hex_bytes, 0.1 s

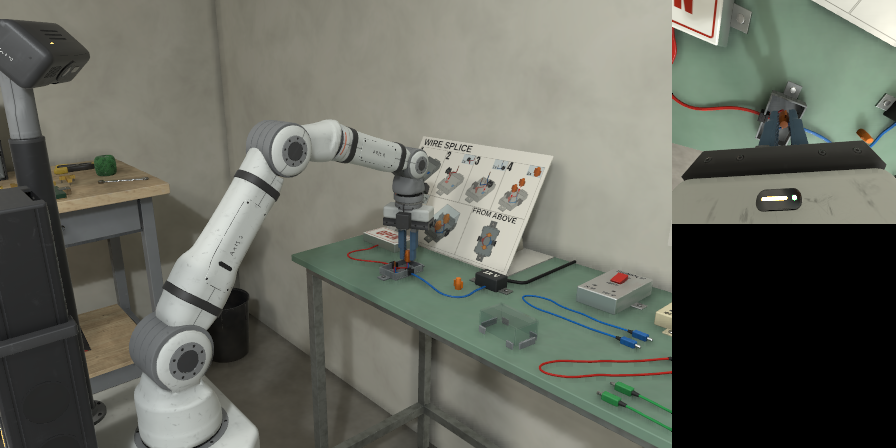R 159 493 1283, 0 100 1, 90 0 -44, 14. Base. Camera 534, -1 31 95, 100 3 0

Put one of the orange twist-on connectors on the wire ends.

800800800801800842BF1800800800
